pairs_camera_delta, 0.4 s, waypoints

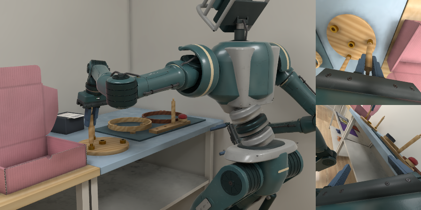R 267 162 1739, -96 23 -18, -28 -86 42, 110. L -250 65 1434, -18 92 35, -69 13 -71, 18. Base. Camera 1240, 0 -98 -18

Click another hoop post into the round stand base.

R: position x=+0 y=+0 z=+0 rotation rx=+0.1 ry=-0.5 rz=+0.0 | L: position x=+0 y=+4 z=+1 rotation rx=+0.0 ry=+0.0 rz=-0.1 grip=-18 | base forward=-1 left=+0 turn_left=+0.0
